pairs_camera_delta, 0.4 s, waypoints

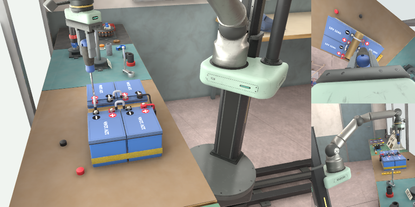R -201 -153 808, 1 87 50, -74 -32 58, 31. Camera 1312, -1 -87 -50

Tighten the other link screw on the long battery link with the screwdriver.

position x=+0 y=+3 z=+2 rotation rx=+0.6 ry=+16.1 rz=+9.3 grip=-30
